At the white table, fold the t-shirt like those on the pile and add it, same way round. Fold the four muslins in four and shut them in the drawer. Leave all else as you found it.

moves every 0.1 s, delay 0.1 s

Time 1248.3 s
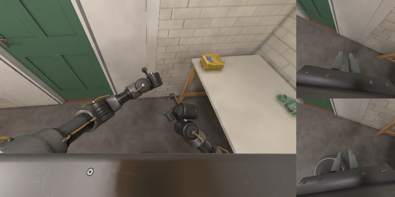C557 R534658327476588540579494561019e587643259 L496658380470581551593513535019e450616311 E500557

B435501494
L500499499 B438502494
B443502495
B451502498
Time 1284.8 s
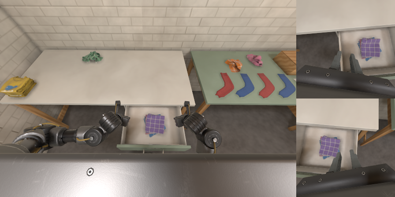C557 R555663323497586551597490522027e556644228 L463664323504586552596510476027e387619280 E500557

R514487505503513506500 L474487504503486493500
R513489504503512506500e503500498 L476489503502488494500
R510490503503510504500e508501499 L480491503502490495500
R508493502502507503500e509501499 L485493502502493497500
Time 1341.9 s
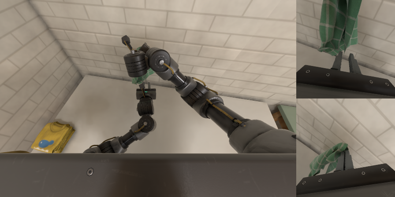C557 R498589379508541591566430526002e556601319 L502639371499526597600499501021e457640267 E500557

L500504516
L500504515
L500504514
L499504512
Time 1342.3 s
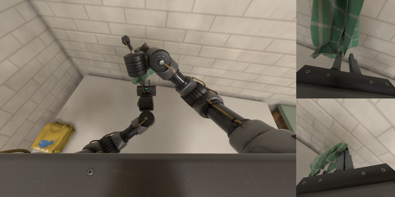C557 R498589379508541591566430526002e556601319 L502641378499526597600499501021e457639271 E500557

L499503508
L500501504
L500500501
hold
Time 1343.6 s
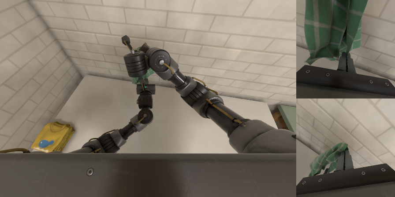C557 R498589379508541591566430526002e557601319 L501642380500525597600500500002e456639273 E500557

hold
hold
hold
hold
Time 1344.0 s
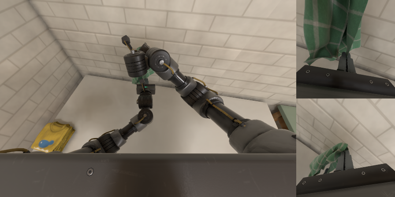C557 R498589379508541591566430526002e556601319 L501642380500525597600500500002e456639273 E500557

hold
hold
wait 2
Re509495504
Re516491507
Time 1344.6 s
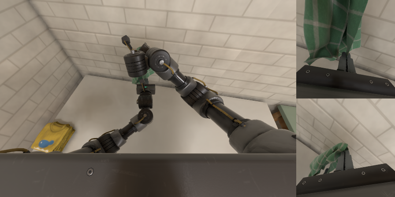C557 R498589379508541591567430526002e556601319 L501642380500525597600500500002e456639273 E500557

Re517489509 L500500500
Re516489508
Re514488508
Re513487507
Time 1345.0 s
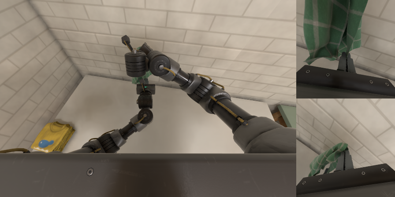C557 R498589379508541591567430526002e564595323 L501641380500525597600500500002e456639273 E500557

Re511486507
Re510485507
R502500499e509488506 L499499500500500501500
R506502498499499501500e511496502 L496498500501501503500
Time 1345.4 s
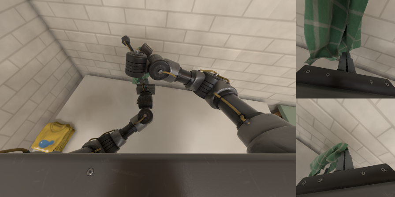C557 R498590379508541591566430526002e568590326 L501642380500525597600501500002e456639273 E500557

R510504496499498501500e513505498 L492496500501503506500
R515506494498497501500e518512494 L489493500502505509500
R519507493498497502500e521516491 L487491500503507511500
R522508492497497502500e523519488 L485490500503507512500
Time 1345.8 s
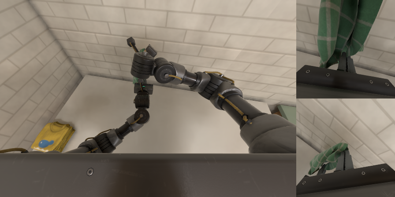C557 R504592377504544590567432530002e575594324 L497639380503523597599512494002e448639274 E500557

R522509492497497502500 L484489500503508514500
R521510492497496502500 L487488499503508514500
R520510493498496502500 L489487498504508514500
R519510493497497502500 L491486497504508514500
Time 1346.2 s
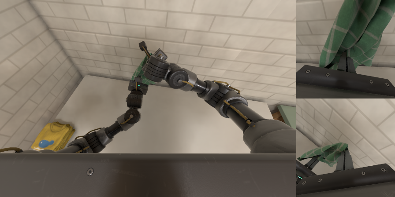C557 R512596374498547588567435536002e582601319 L492635380509520598594530485002e439639275 E500557

R517510493497497503500 L493485497504508514500
R516511493497497503500 L496486496503507513500
R516511493498496502500 L497485495503507514500
R516512493498496501500 L498484495504508514500e477493510
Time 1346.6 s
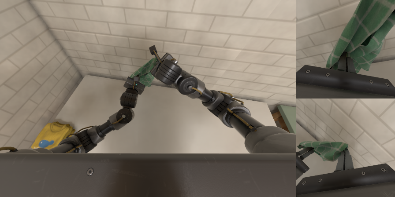C557 R520601371491551585567440543002e590613309 L489628378517518597583551477002e427637278 E500557

R515512493498497502500 L498483495504508514500e476491511
R513512492497497502500 L497483495503508514500
R512512492497497502500 L497481495503508514500
R511512492498497502500 L498482495503508513500
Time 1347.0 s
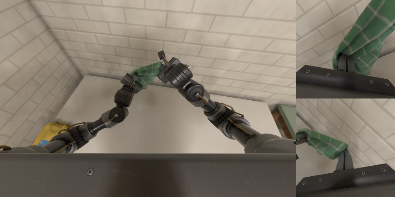C557 R526606368485554583566443549002e590623298 L488621376524517595567568471002e417633282 E500557

R510511493498497502500 L498481495504508514500
R508511494497497502500 L498480496504508514500
R506511495497497502500 L499479496503507514500
R504511495498497501500 L500480496503507513500
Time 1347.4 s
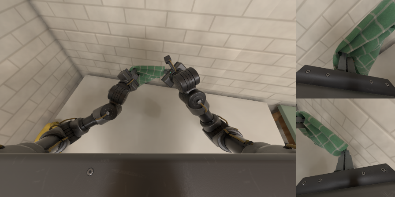C557 R529610365479557580565447554002e582633286 L487613374531518593549581468002e409628287 E500557

R504511495498497501500 L502480495503507513500
R504511495498498501500 L506479494503508513500
R503511494498498502500 L510478492503508513500
R503510494498497502500 L513477491503508513500
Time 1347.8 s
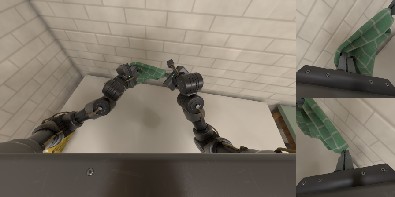C557 R531615363475559577564450558002e572639276 L489604372537520591529590468002e405621293 E500557

R501510494498497502500 L515477491503507514500
R501510494498498501500 L517477490503507514500e499477525
R501510494498498501500e480502488 L520477489503508513500e499472528
R501509494498498501500e480501490 L521478490503507511500e498467530
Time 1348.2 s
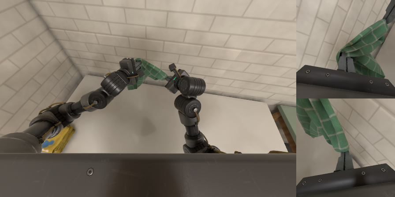C557 R532619361472560575563453562002e561641269 L495596368542524588510595470002e405616300 E500557

R500508495498498501500e485500493 L519481491502506510500e499460533
R499507496498498501500e491499496 L515486492502505509500e503460532
R499505497e495500499 L510490494501504507500e508462529
R500503498e499500500 L506496497e508475519
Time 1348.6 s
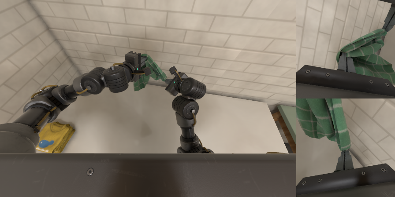C557 R531622359468561572562456565002e554641266 L502588365545526585495596473002e405600313 E500557

R500501499499500500500 Le505489508
hold
hold
hold
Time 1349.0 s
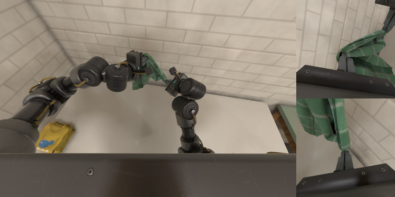C557 R531622358468562572562456565002e554641266 L503587365545527585493596473002e407594317 E500557

hold
hold
hold
hold
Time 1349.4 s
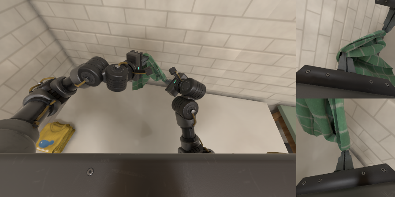C557 R531622358468562572562456565002e554641266 L503587365545527585493596473002e407594318 E500557

hold
hold
hold
hold
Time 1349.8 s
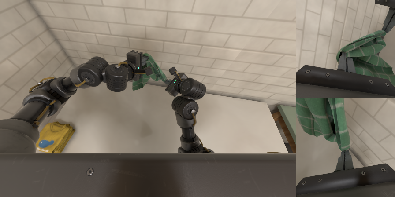C557 R531622358468562572562456565002e554641266 L503587365545527585493596473002e407594317 E500557

hold
hold
hold
Re502500502
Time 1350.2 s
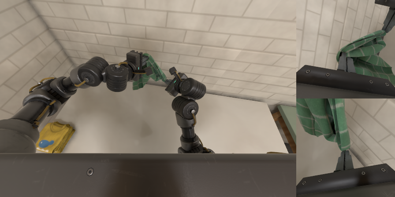C557 R531622358468562572562456565002e554641266 L503587365545527585493596473002e407594317 E500557

Re513500508
Re524500514
Re528498517
R501500500500499500500e527496518
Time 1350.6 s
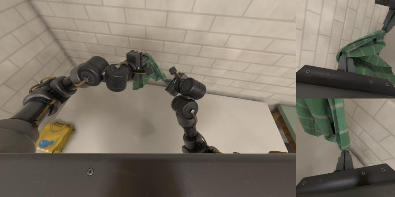C557 R531622358468562572562456565002e561641269 L503587365546527585493596473002e407594318 E500557

Re529494521 L501500499
R500501503 L502500494499502501500e507488509
R499501507 L500500493497502501500e515474518
R499500509 L497500494496501501500e515461522
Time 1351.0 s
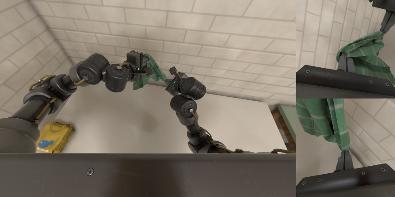C557 R531622359467562572561456566002e567640274 L503587363547528584492596472002e408592319 E500557

R500501509 L495502495495500502500e512453522
R500502509e483497503 L495502495495501502500e506449518
R499502509e484496505 L495501494494501502500e502449514
R499501509e485495507 L496501494494501501500e500455509
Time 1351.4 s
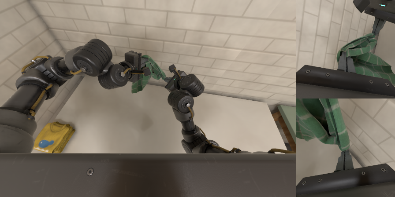C557 R531623363467562572561456566002e560638275 L502587360547534581490594467002e413575327 E500557

R499501509501500500512e484494506 L496500493495501501500e501463506
R500501506e489497505 L497501495e501478503
Re497499503 L499500498498500501500e501490501
Le502497501
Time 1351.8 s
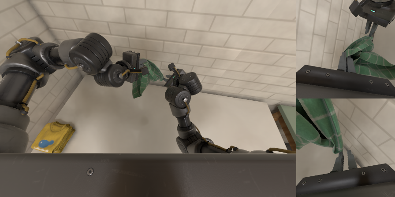C557 R530623366467561572561456565014e553637278 L500587358547539579489592462002e413561330 E500557

R501500500500500500512
R500500500
hold
R503501497499501501500e510503501
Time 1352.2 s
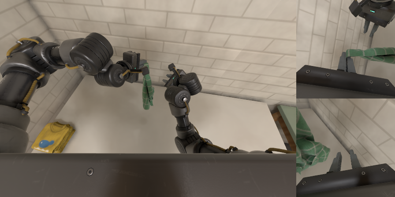C557 R530624366467561572561456565026e551636277 L500588358547540579488591461002e413560330 E500557

R508503494499502503500e511504500 L500500500
R512505492499502504500e504504496
R512505491499502505500e500503495
R511504491499502505500e500502494
